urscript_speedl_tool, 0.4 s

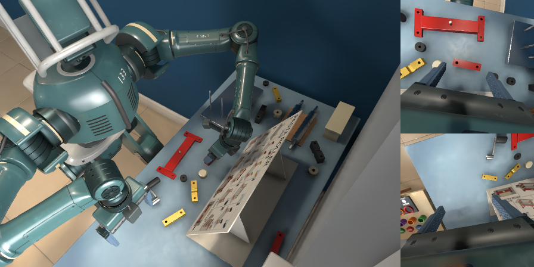R -214 704 276, 0 100 0, 59 0 81, 110. L -3 882 590, -32 90 29, 66 -1 75, 94. Base. Camera 950, -5 80 60, 100 7 0

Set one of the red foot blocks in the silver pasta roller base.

speedl(in_tool([0.000, 0.000, 0.000, 0.00, 0.00, 0.00]), a=5) # right
rq_move(0) # right
speedl(in_tool([-0.010, -0.001, 0.090, 0.00, 0.00, 0.00]), a=5) # left
rq_move(37) # left
set_base([0.000, 0.000, 0.000])
